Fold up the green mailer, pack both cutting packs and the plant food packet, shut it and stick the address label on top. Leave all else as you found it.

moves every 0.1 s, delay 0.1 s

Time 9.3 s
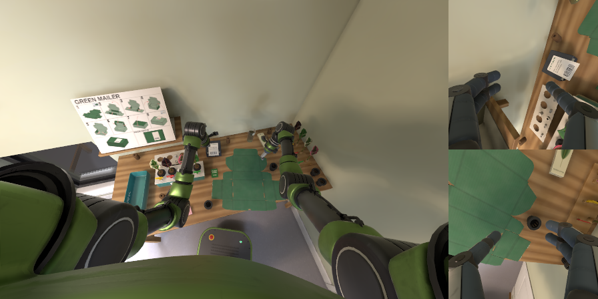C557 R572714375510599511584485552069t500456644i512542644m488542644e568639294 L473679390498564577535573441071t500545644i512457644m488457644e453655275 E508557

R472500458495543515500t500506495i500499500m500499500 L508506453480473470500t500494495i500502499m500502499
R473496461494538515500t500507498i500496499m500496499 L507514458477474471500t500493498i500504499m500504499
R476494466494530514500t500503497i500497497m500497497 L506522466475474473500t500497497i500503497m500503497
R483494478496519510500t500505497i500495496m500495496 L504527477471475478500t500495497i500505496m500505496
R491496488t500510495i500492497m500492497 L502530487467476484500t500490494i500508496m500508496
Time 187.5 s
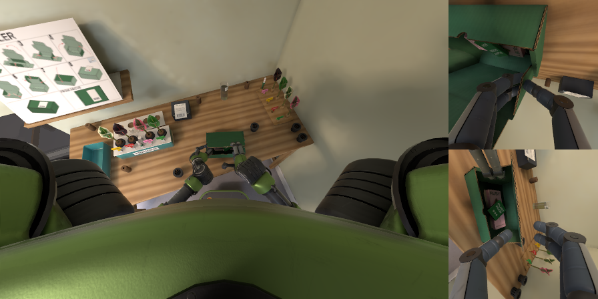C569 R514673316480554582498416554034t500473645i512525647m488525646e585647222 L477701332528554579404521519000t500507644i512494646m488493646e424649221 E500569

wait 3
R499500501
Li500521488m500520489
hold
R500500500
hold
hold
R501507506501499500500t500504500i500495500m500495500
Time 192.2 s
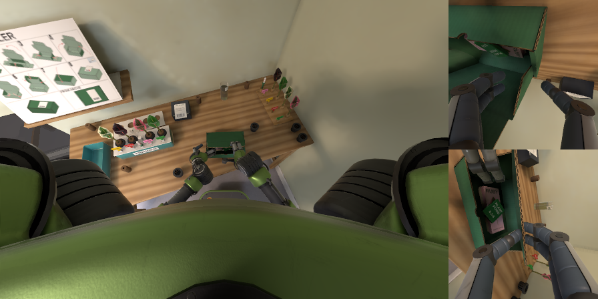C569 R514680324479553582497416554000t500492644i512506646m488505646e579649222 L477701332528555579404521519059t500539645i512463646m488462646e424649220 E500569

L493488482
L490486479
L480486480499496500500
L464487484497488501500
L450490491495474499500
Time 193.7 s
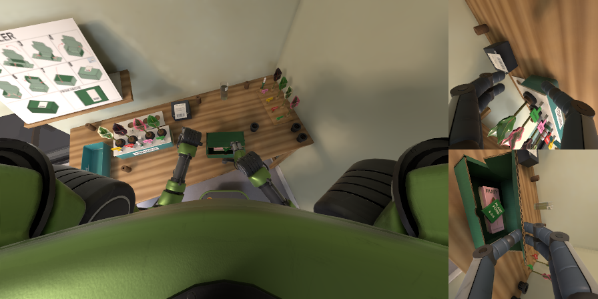C569 R514680324479553582497416554000t500492644i512506646m488505646e579649222 L444697348469568566484565426059t500539645i512463646m488462646e444655237 E500569

L515504556499468448500
L522505549498467449500
L533507539496465450500
L543510525493462454500
L552511511489458459500
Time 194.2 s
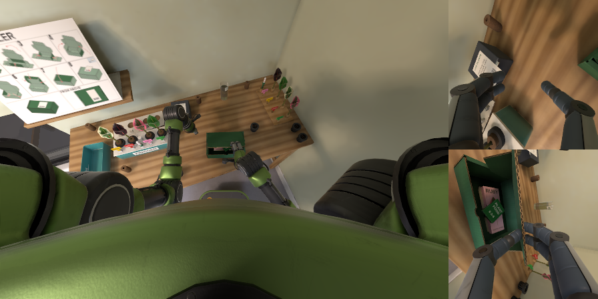C569 R514680324479553582497416554000t500492644i512506646m488505646e580649221 L453700369496583555563545437059t500539645i512463646m488462646e447654262 E500569

L558513501487455467500
L564514494487454476500
L570516491488461486500
L576517489489476494500
L575516490492490499500
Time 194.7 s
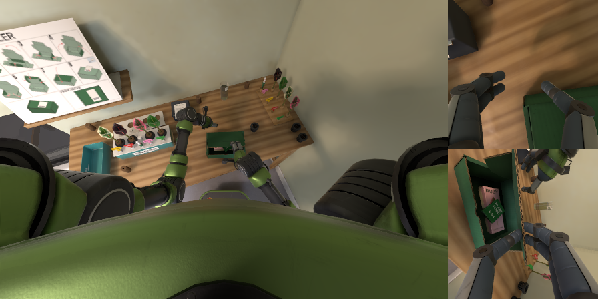C569 R514680324479553582497416554000t500492644i512506646m488505646e579649221 L478706370500592539599506486059t500539645i512463646m488462646e449654265 E500569

L566514491
L548512490
L527509487500500500500
Rt500520489i500480490m500481490 L511506487
L503503490
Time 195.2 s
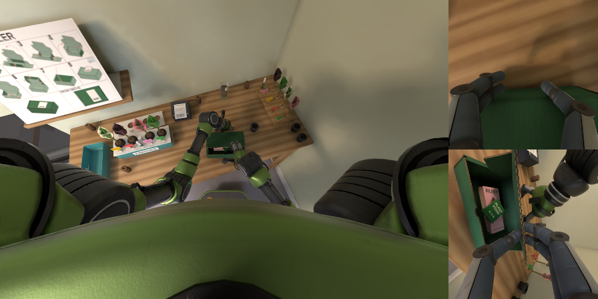C569 R514680324479553582497416554000t500492644i512506646m488505646e579649221 L500711366498594534599506490059t500539645i512463646m488462646e454653268 E500569

L500501494
hold
Lt500501500
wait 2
R500503498508500500500
R500506497515500501500
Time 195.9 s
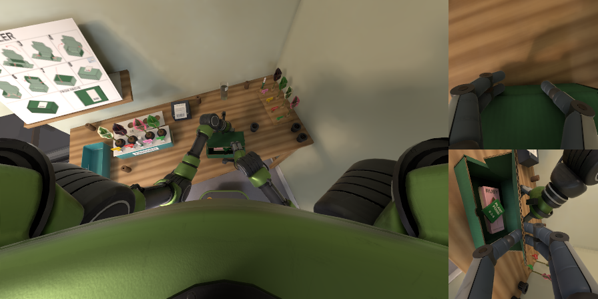C569 R514680324479553582497416553000t500492644i512506646m488505646e579649221 L500712364498594534599505491059t500539645i512463646m488462646e454653266 E500569

R500509495521500501500
R500510496522500501500 L500500498
R500512497523500501500 L500500498
R500513498523500500500
R500514500523500500500 L500500497
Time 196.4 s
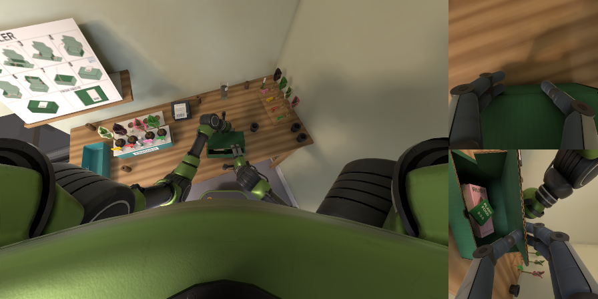C569 R514683323479527594499404527000t500492643i512506646m488506646e590645220 L500712365498594534599505491059t500539645i512463646m488462646e454653267 E500569

R500514501523499500500
R499515503523499501500t500518491i500478489 Lt500502500
R499515504523499501500
R498516506523500501500t500518490i500478489m500480490
R498516507522500501500
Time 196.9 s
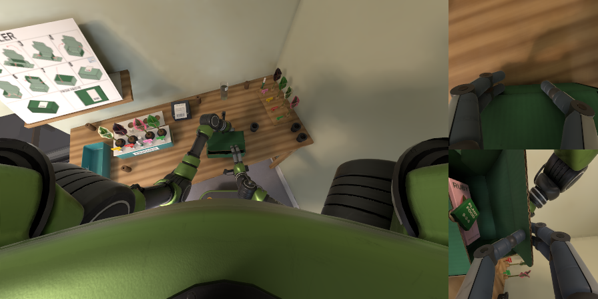C569 R515687323478494597500400494000t500497641i512510648m488508647e596644225 L500711365498594535600505492059t500538645i512463646m488462646e454654267 E500569

R498515509522500501500
R498514511522500501500t500512494
R498513512522500500500 L500501495
R498513513521500500500 Lt500503500
R498509510515500500500
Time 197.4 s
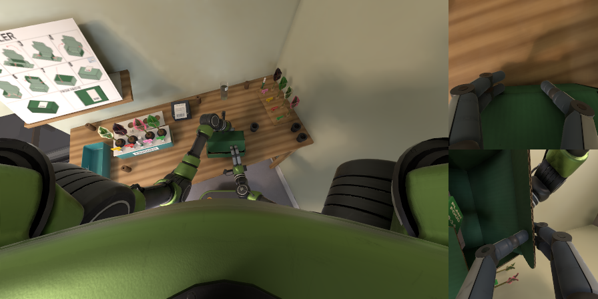C569 R514691325479462590502408462000t500500639i512512649m488511648e589648230 L500711365498594535600505492059t500538645i512463646m488462646e454653267 E500569

R498506507
hold
Rt500513492 Lt500504500
hold
hold
R499504498494499500500t500507496i500487495m500487495
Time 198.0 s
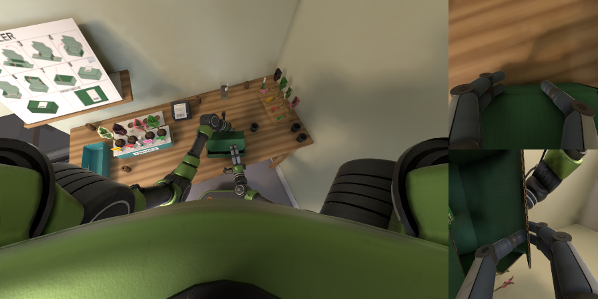C569 R514692326479453586502412452000t500498640i512512649m488511648e582651231 L500711365498594535600505492059t500539645i512463646m488462646e454654266 E500569

R499507496488500500500t500500501i500499500m500499500
R499510497480500499500t500499500i500501500m500501500
R499511499475500499500t500497500i500502499m500502499
R499511501470500499500t500496500i500502499m500501499
R499510500469500499500t500489502i500505498m500504498
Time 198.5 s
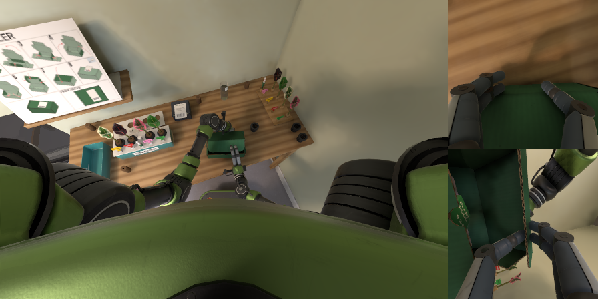C569 R514695326479469593501405468003t500497641i512517650m488517649e587649229 L500711364498594534600505492060t500539645i512463646m488462646e454654266 E500569

R499507500470500499500t500480503i500511497m500509497
R498504501474499499500t500478503i500510496m500507496
R498502502478499500500t500487502i500507496 Lt500503501
R498500502481499500500m500498497 L501500496
R498500501482499500500t500499501i500500498m500494498 L501497497
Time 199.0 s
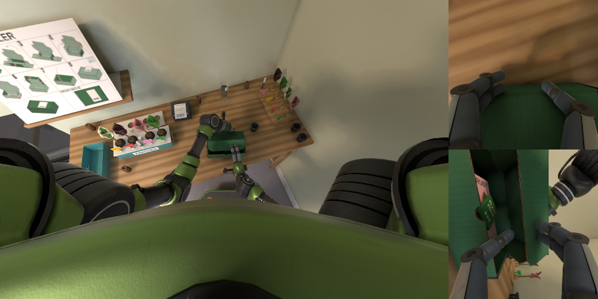C569 R515699326479507597499400507039t500474644i512530646m488533646e589646223 L500711364498594534600505492060t500540646i512463646m488462646e454654266 E500569

R499500500482499500500i500497501m500490499 L500493498
R499500499481500500500i500496502m500488500 L500492497
R499500498481500499500m500486500 L500491496t500502499
R498500498481500499500m500485500 L500490492
R499500497481499499500m500487500 L501486487t500500499
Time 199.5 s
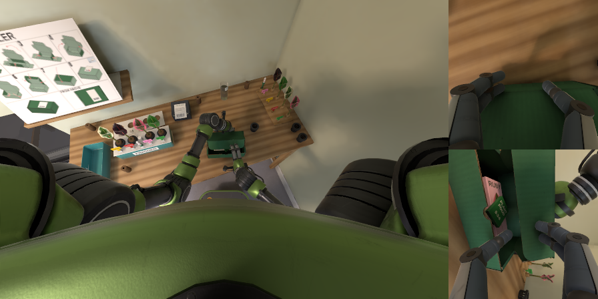C569 R514699326479530593499405531038t500473645i512527646m488532645e586647221 L500709364498594534599505491062t500541646i512463646m488462646e454654266 E500569

R499501497483499500500i500499500m500489500 L501481481
R499503496486499500500 L501478474
R499506496491500500500m500497501 L501477469
R499507495494500500500m500500501 L500479469t500499500
R499506496m500503502 L500486476
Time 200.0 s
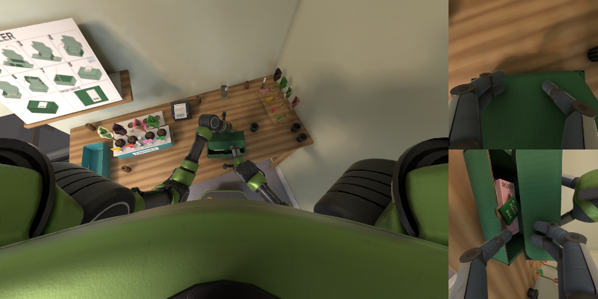C569 R514701324479550584497414550031t500473645i512526646m488518645e581648220 L501702356498594534599505491061t500540645i512463646m488462646e452655259 E500569

Rm500505502
Rm500506502
Rm500507502
Rm500509502
Rm500510502
